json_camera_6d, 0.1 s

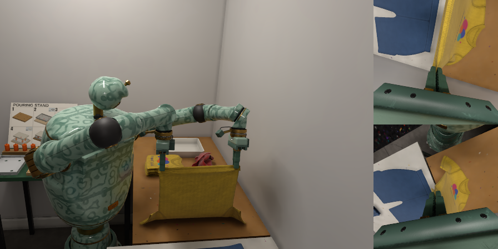R -96 168 1165, -5 96 26, -4 -26 97, 4. L 202 167 1219, -5 99 11, -15 -11 98, 4. Base. Camera 878, 7 -94 -34
{"right": {"position": [-0.096, 0.168, 1.165], "rotation": [-0.998, -0.042, -0.048, -0.036, -0.259, 0.965], "gripper": 0.004}, "left": {"position": [0.202, 0.167, 1.219], "rotation": [-0.988, -0.031, -0.152, -0.147, -0.115, 0.982], "gripper": 0.004}, "base": [0.000, 0.000, 0.000]}

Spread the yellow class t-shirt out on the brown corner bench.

{"right": {"position": [-0.098, 0.146, 1.154], "rotation": [-0.999, -0.046, -0.026, -0.014, -0.251, 0.968], "gripper": 0.001}, "left": {"position": [0.201, 0.146, 1.207], "rotation": [-0.989, -0.024, -0.148, -0.146, -0.092, 0.985], "gripper": 0.001}, "base": [0.000, 0.000, 0.000]}
